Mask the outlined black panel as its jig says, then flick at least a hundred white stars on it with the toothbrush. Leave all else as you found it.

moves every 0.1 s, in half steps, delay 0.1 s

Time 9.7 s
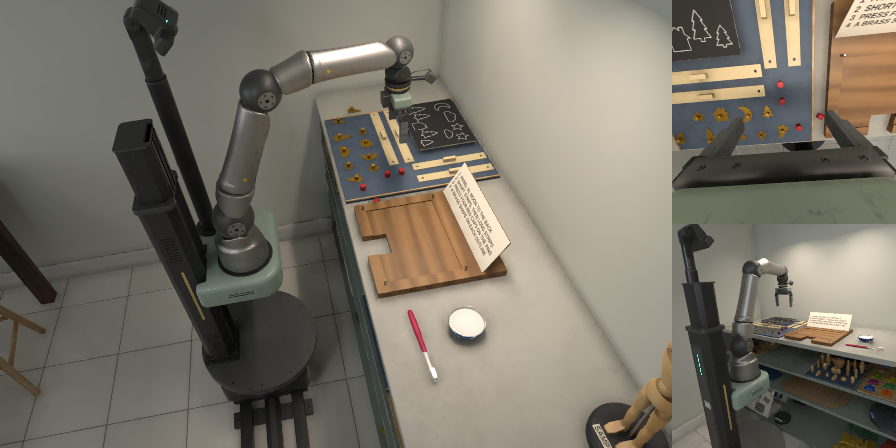C545 R528710543500600500517500401110e445651506

hold
R500502504499496497500
R502504511494490493500
R504508519492484488500
R504512523489480483500
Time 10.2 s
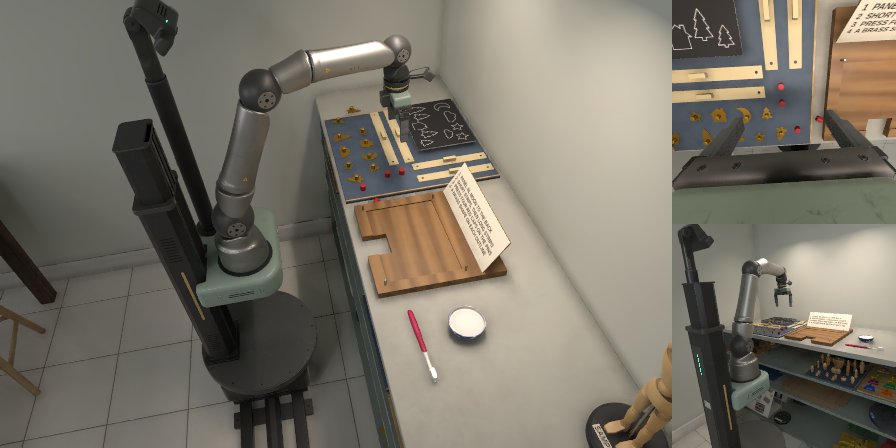C545 R528711545505600496524495403110e444651507

R505510526486478480500
R506510530484476479500
R506510530486474480500
R506510530486474480500
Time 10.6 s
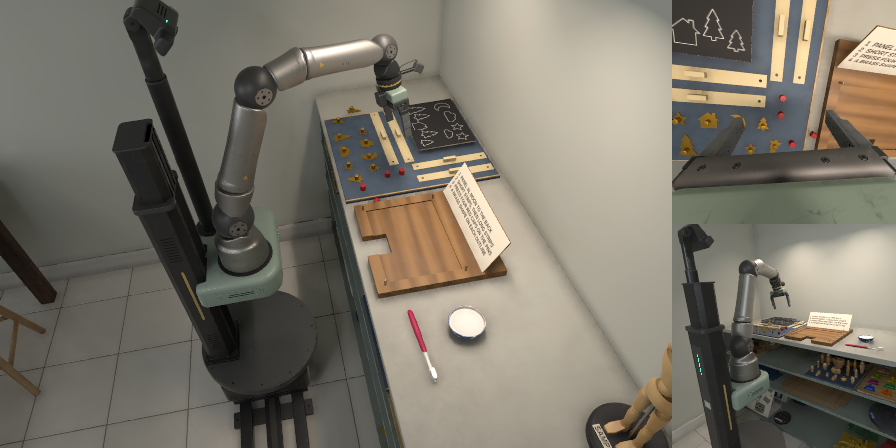C545 R529714551522597488540480410110e441650509

R506510530486476480500
R506512530486476480500
R506510530486474480500
R506510530486474480500
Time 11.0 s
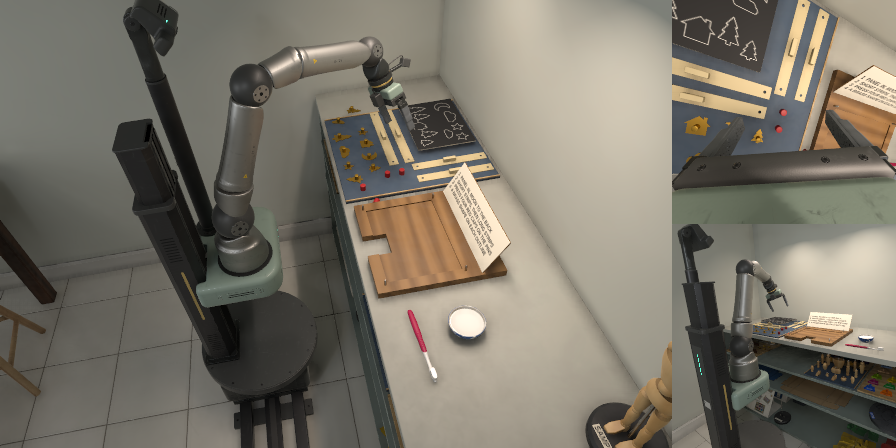C545 R530716557537591484550466421110e439650510

R506510530487476478500
R505510532487476478500
R505508532486476480500
R505508532486476480500
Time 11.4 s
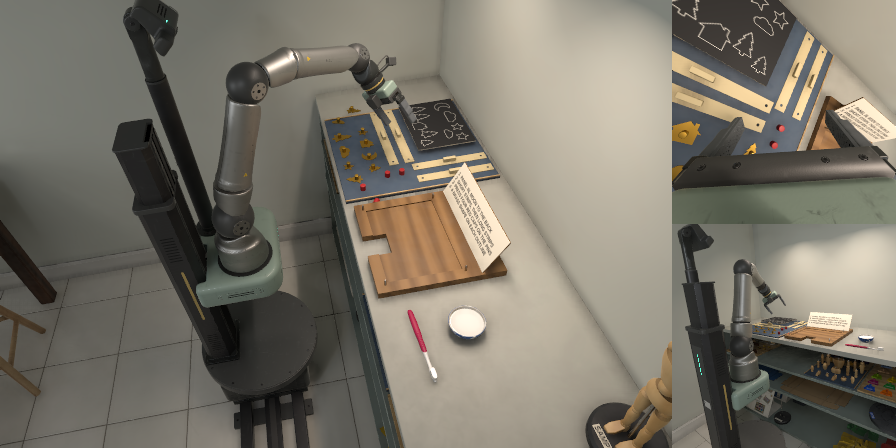C545 R532718565556581484558447438110e436649513

R505508532486474480500
R504508534484474479500
R504510534486476480500
R504510534486476480500
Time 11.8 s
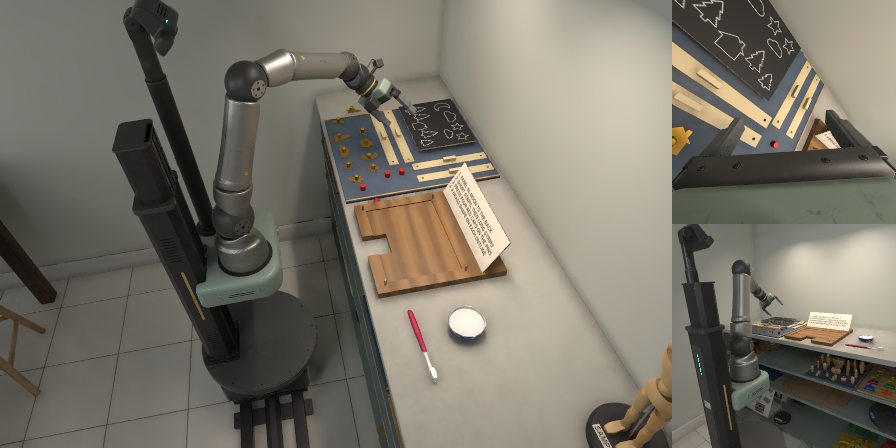C545 R533720572570571487559433454110e435650514

R505508532486476480500
R504508534486474480500
R504508534486474480500
R504508536486476480500
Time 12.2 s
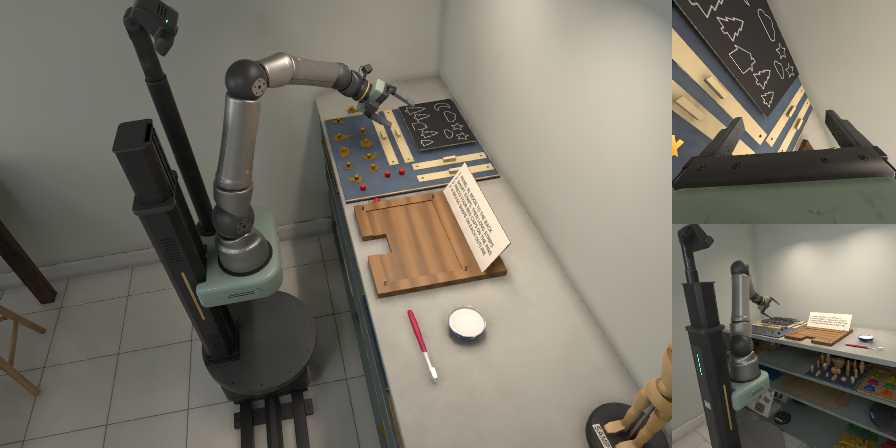C545 R534722580583556496554419476110e435650518

R502508535486476480500
R502508535486474480500
R502508535486474480500
R502510535486476480500
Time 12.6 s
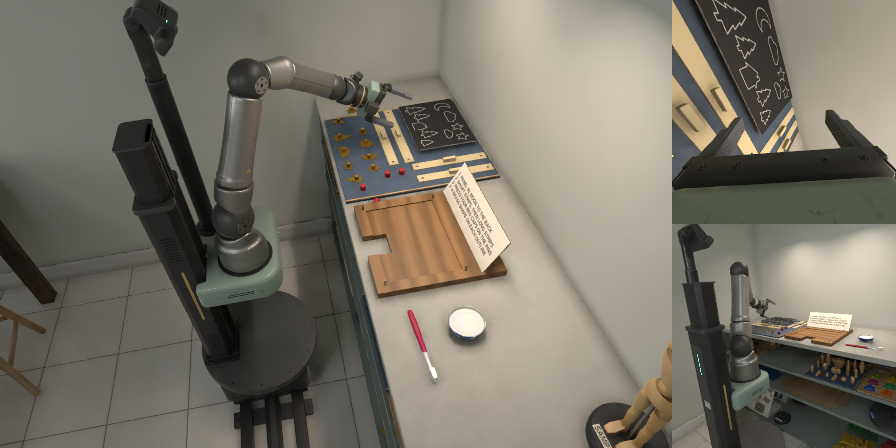C545 R534723587589544506545411493110e435651520

R502506529489480483500
R500504522492484488500
R499502515495490492500
R500502506
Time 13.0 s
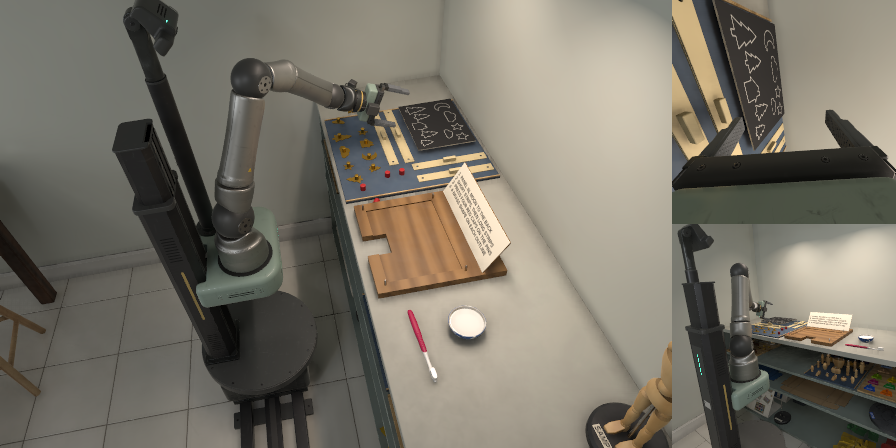C545 R535725593592534516534406506110e437653524

hold
hold
R501500503
R509508516
R518518532
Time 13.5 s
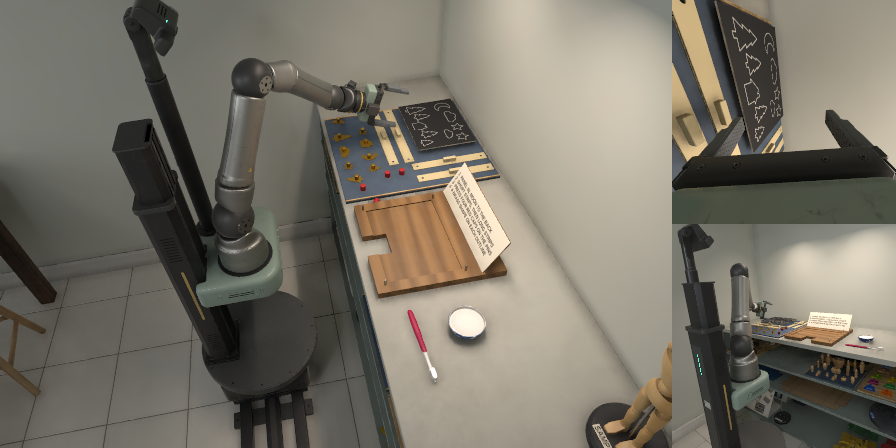C545 R535725593593534516533406506110e437653524

R527526547
R529528552
R523532541
R515530523
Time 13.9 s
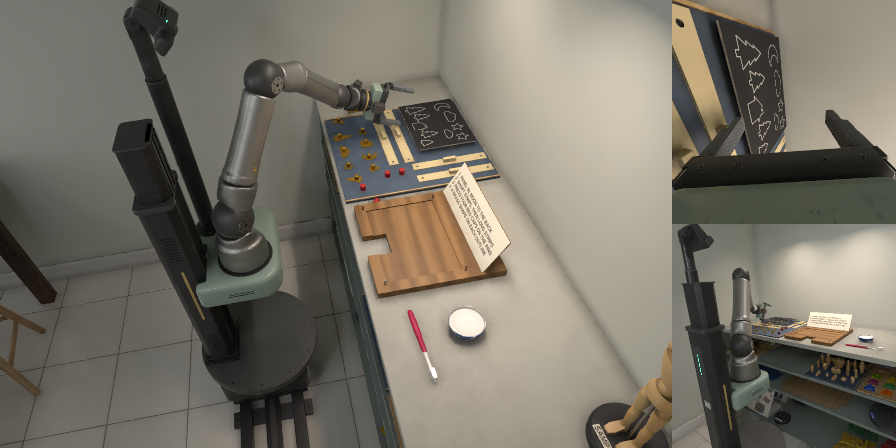C545 R540730603593534516534406506110e444659532

R514526509
R514522503
R516514502
R518506503
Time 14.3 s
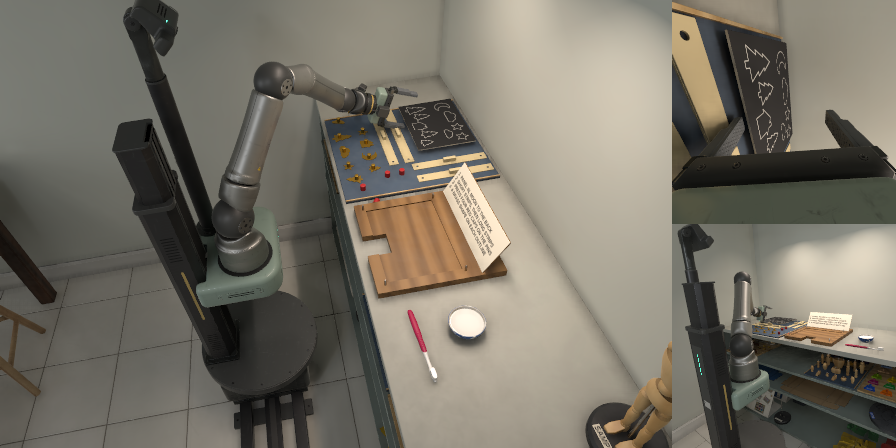C545 R544737606593534516534406506110e448663537

R518504503
R518504503
R515504501
R506504500
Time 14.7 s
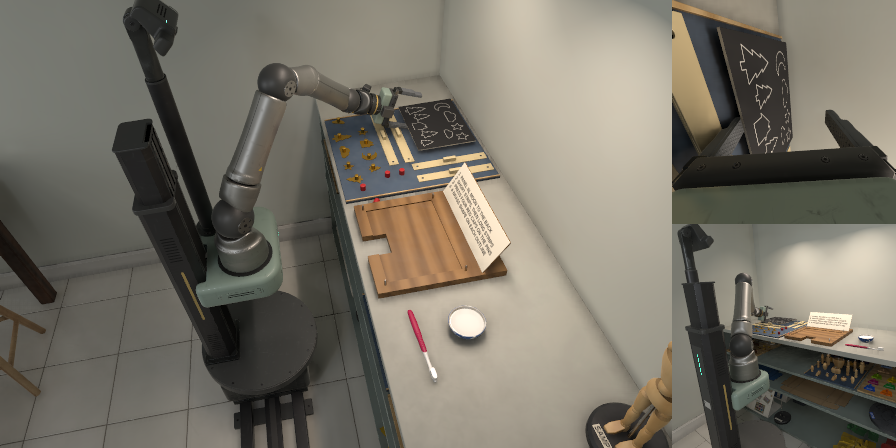C545 R547737607592534516534406506110e450664537

hold
hold
R504504500500500500460
R504504500500500500460
R502502501501500498460
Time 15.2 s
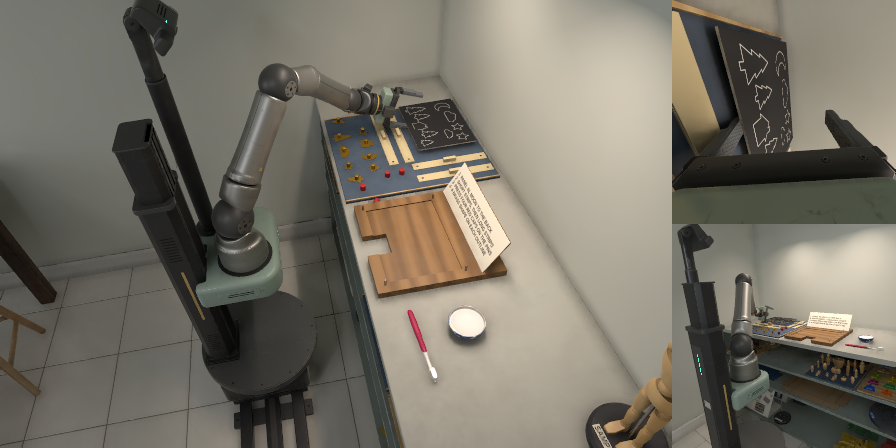C545 R548737607592535516535406506098e450665537

R499498502501500498460
R500500500500500500460
R501500498500500500470
hold
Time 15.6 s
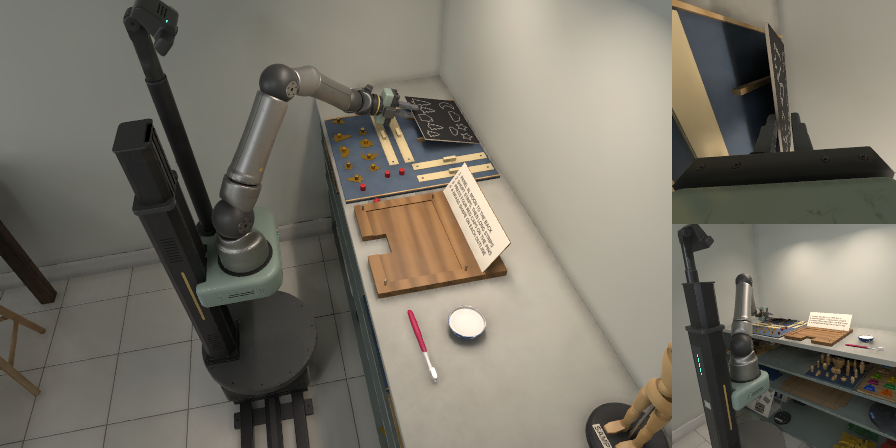C545 R548738607592535516534406506018e450665538

hold
R497488501
R494466500
R478446496
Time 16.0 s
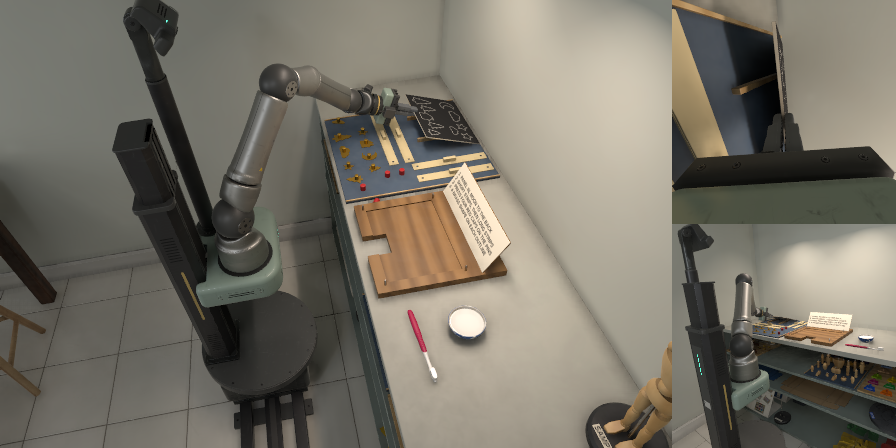C545 R548737607592534516534406506004e450665537

R452438490
R425452489
R409476485499500497500
R401496484
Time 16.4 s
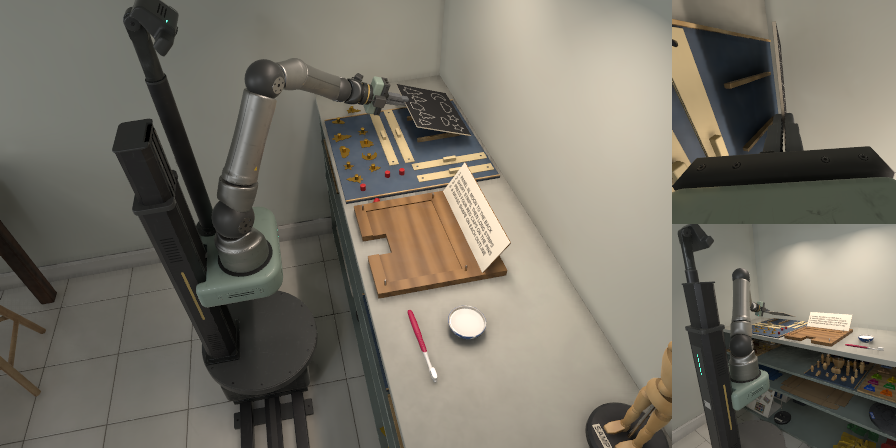C545 R535725605592535517534406506004e439656529

R398500482
R399500483
R400500481
R400502481
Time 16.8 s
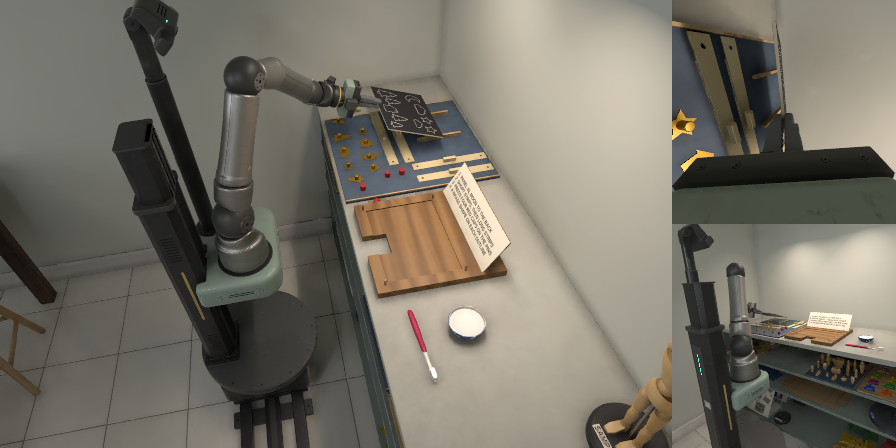C545 R515724601593534516534406506004e431652525

R403500485
R415500487
R436500488
R460500493
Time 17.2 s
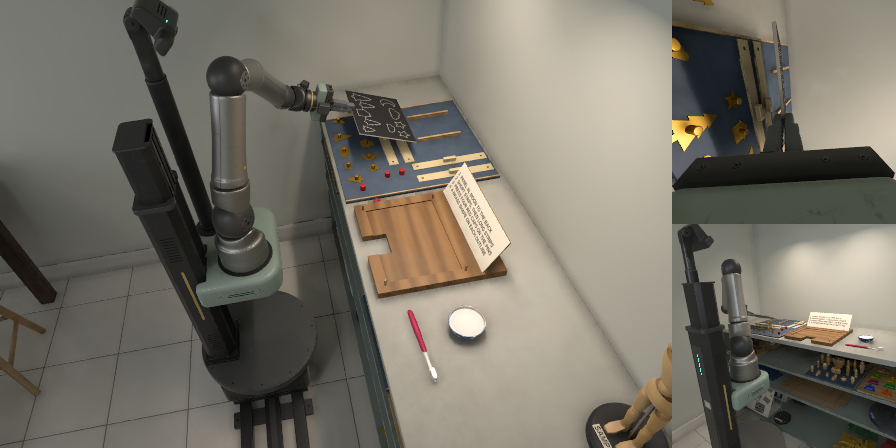C545 R494724598593534516534406506004e423648519

R484502498
hold
R500500500
hold
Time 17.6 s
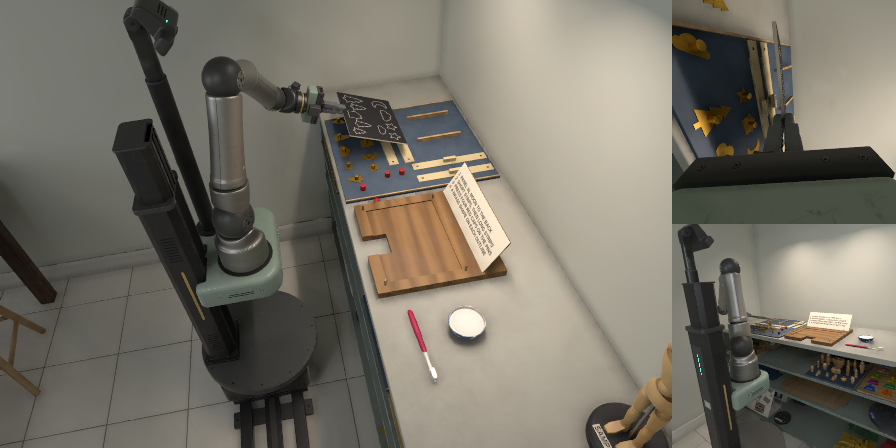C545 R489725597593534516534406506004e421648518

B500498500
B500492500
B500484500
B500475500
B500466500
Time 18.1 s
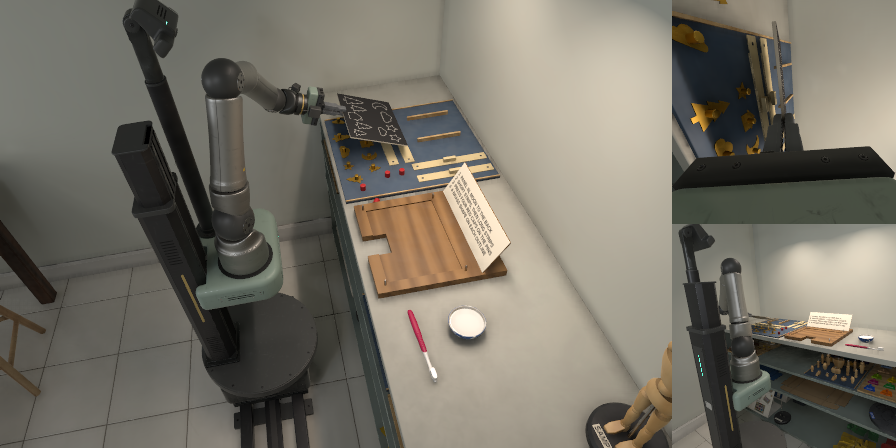C545 R490725592593534516534406506004e422648511

B500459500
B500452500
B500447501
B500442501
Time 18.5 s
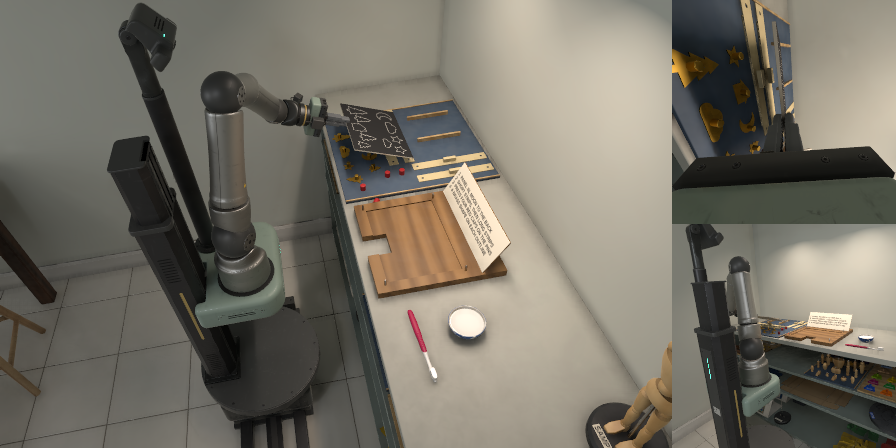C545 R493725573593534516534406506004e426648491

B500438500
B500435500
B500433500
B500432500
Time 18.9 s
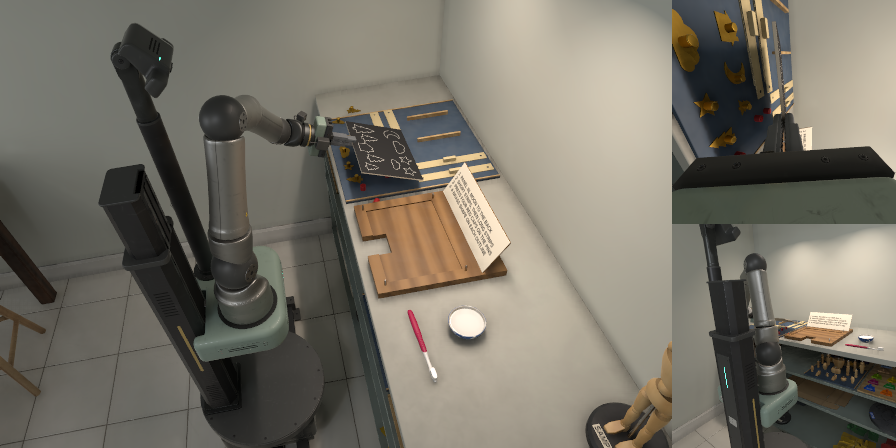C545 R497725549592534516534406506004e429648470

B500432500
B500434501
B500436501
B499440500
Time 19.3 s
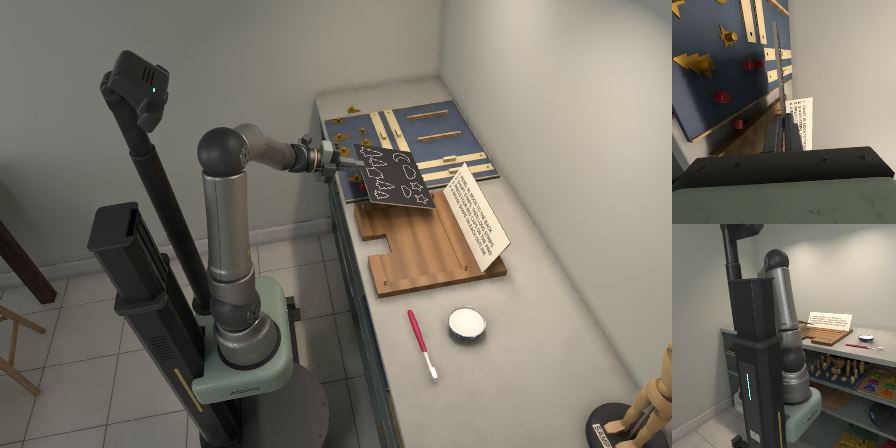C545 R503725515592534517534406506004e436648433

B499444500
B501450500
B500456500
B499463500
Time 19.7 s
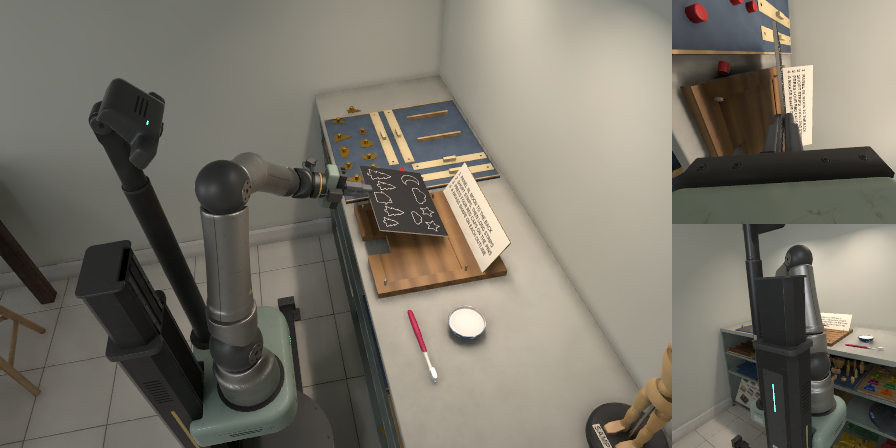C545 R507725491592534517534406506004e440648410

B500470500
B500478500
B500486501
hold
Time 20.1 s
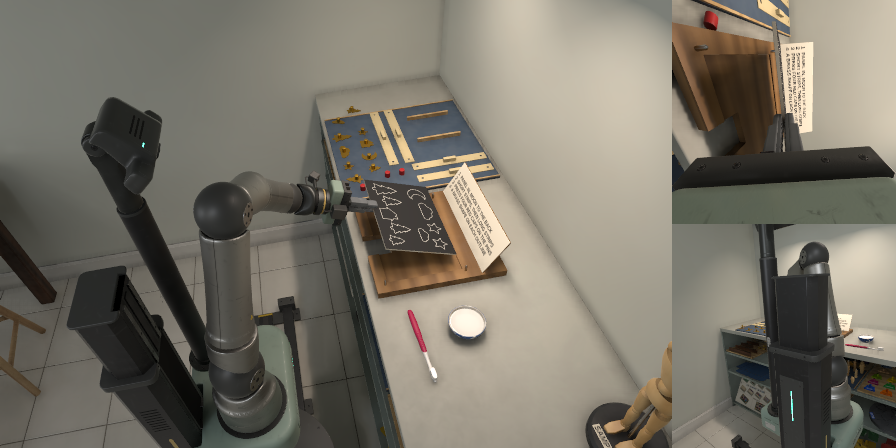C545 R509725479592534517534406506004e442648400

hold
hold
hold
hold
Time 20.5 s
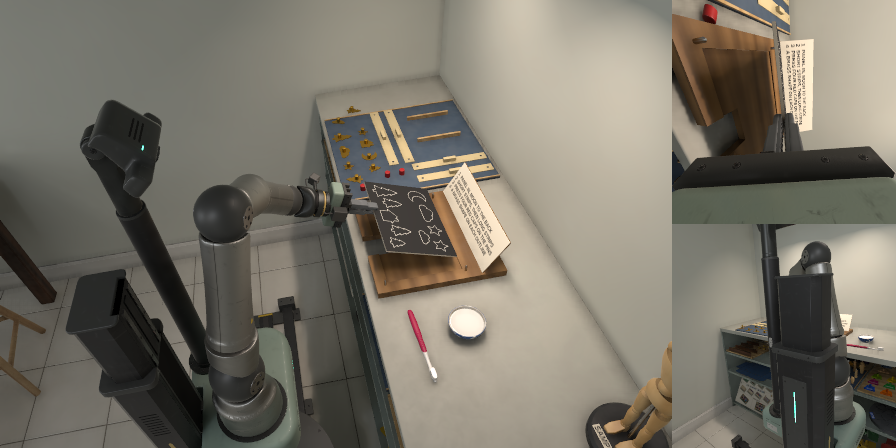C545 R509725479592534517534406506004e442648400

R506510496503500499500
R510522491504500500500
R512526490506500500500
R512524492
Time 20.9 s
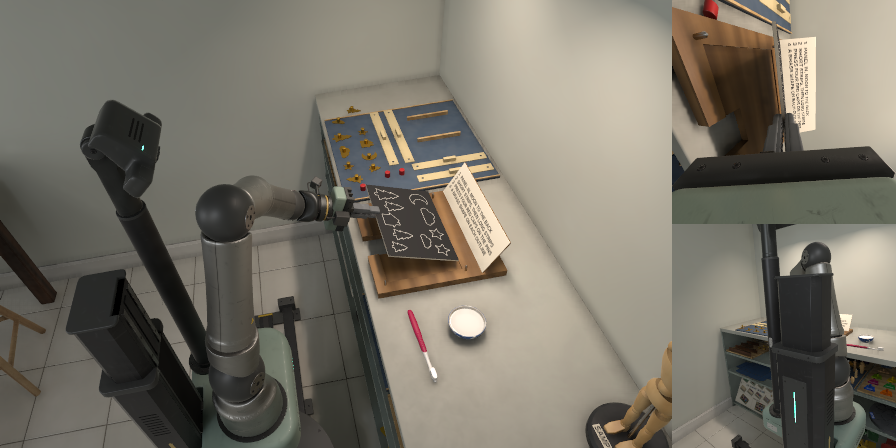C545 R511729477592534518534406503004e443648401

R508522495502500501500
R503516497
R501508492501500498500
R502504488
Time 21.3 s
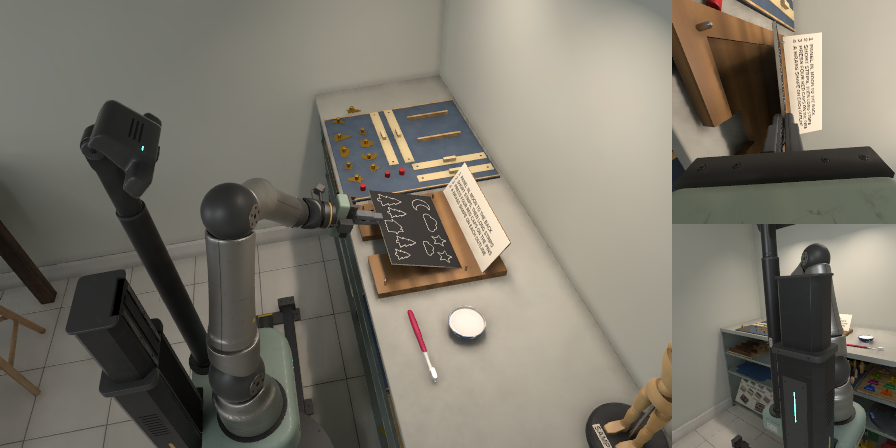C545 R512732476592534518534406502004e444649402

R502506494496500500500
R499510502492500499500
R499508504
R500502500498502499500
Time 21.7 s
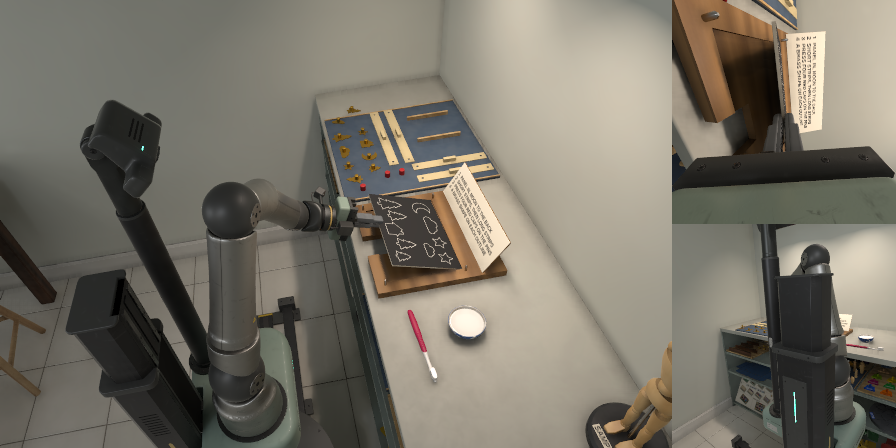C545 R512734476593534518533406506004e444649404

hold
hold
R506504502500502500540
R511508504500502500540
R515514506500500500540
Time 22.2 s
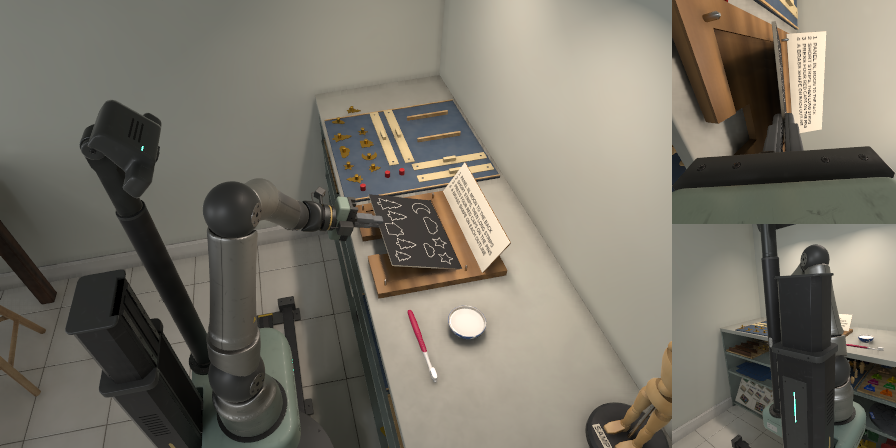C545 R512734476593534517533406506012e445649404

R511516504500500500540
R510520502500500500540
R506518500500500500526
R504514501
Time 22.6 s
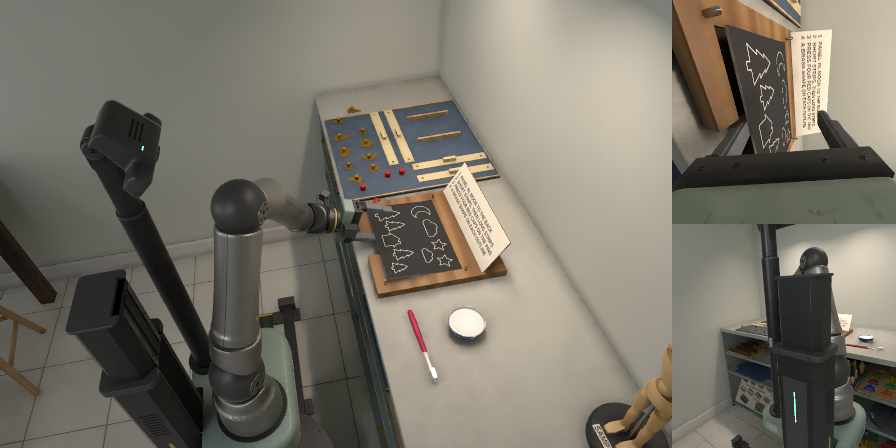C545 R515738477592534517534406506089e447651407

R497508501
R484504498
R470500495
R464488495
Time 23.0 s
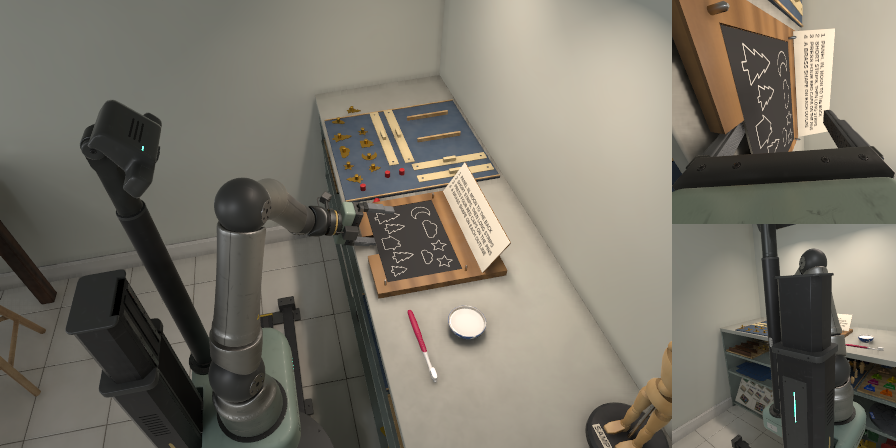C545 R514739477593533517533406506105e447651408

R470470495
R481446495
R486432497
R492440499
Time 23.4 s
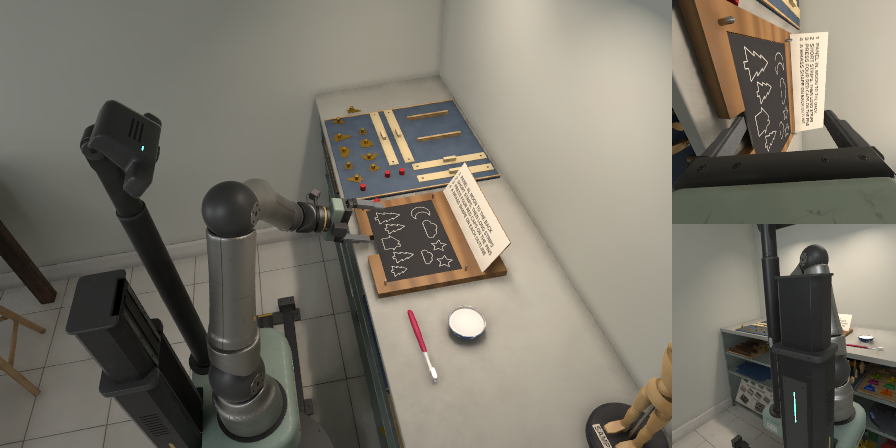C545 R508733476592534517534406506106e443649403

R494456500
R498476499
hold
hold
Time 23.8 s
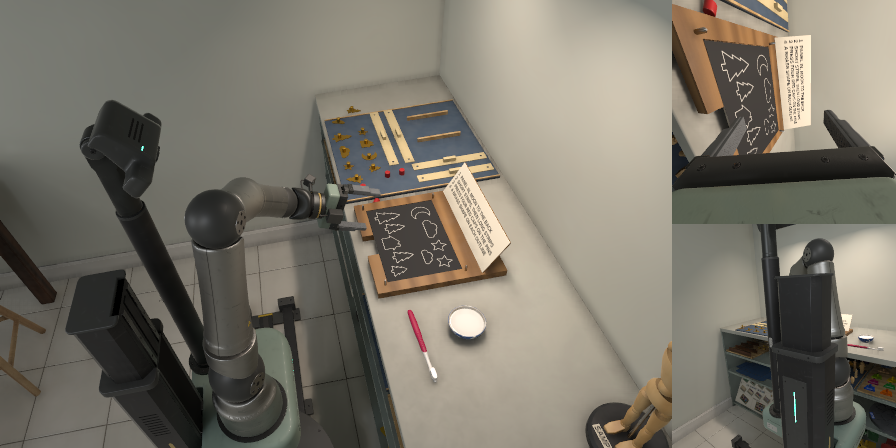C545 R507722475592534517534406506106e439646396

hold
B500501500
B500504500
B500511500
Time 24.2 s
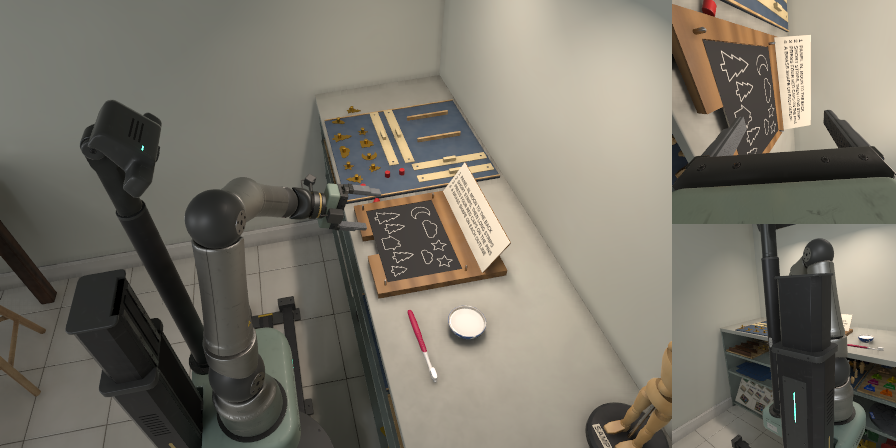C545 R507723476592534517534406506106e439646396

B500519500
R499500502 B500526500
B500533500
B501540500
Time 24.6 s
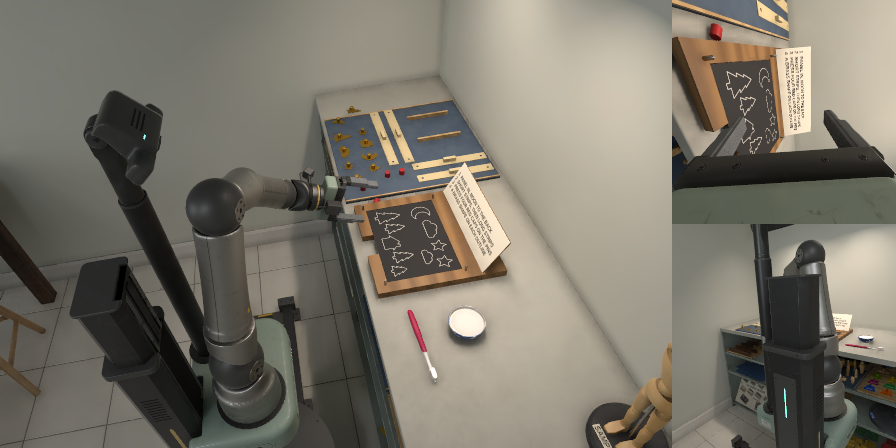C545 R505723487592534517534406506106e437646407

B501546500
B500551500
B500555500
B500559500
